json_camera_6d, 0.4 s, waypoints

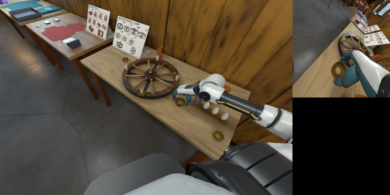R 199 22 699, 0 62 78, -79 -48 38, 53, tips 15 11 125, 24 79 125, 6 80 125, -10 42 56, -22 42 51. Base. Camera 1503, 0 -62 -78
{"arm": {"position": [0.199, 0.022, 0.699], "rotation": [-0.609, 0.623, -0.492, -0.793, -0.477, 0.378], "gripper": 0.053, "thumb": [0.015, 0.011, 0.125], "index": [0.024, 0.079, 0.125], "middle": [0.006, 0.080, 0.125], "ring": [-0.010, 0.042, 0.056], "little": [-0.022, 0.042, 0.051]}, "base": [0.000, 0.000, 0.000]}

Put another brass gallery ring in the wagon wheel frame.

{"arm": {"position": [0.200, 0.022, 0.699], "rotation": [-0.609, 0.622, -0.492, -0.793, -0.476, 0.379], "gripper": 0.038, "thumb": [0.016, 0.027, 0.123], "index": [0.023, 0.070, 0.124], "middle": [0.006, 0.072, 0.123], "ring": [-0.011, 0.042, 0.056], "little": [-0.021, 0.041, 0.052]}, "base": [0.066, 0.025, 0.000]}
